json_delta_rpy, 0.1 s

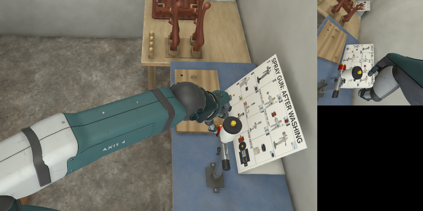R 412 -414 1223, -12 -34 -93, 91 -41 3, 25, tips 15 19 125, 15 74 126, 6 43 74. Base. Camera 38 -293 1831, 55 7 -83, 16 -99 2

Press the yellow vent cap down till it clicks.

{}
